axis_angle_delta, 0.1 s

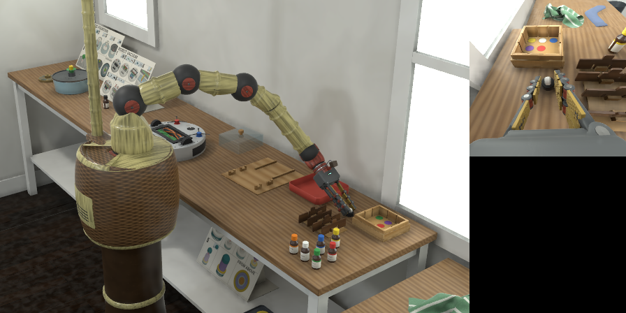R 740 -466 34, 10 -80 -59, -99 -12 -1, 30. Base. Camera -1013 -2258 1400, 51 75 -42, 83 -56 0

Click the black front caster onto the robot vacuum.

position: -0.1 0.5 1.6; rotation: 0.16 0.15 0.98 0.5; gripper: 2.0
base: 0.0 0.0 0.0
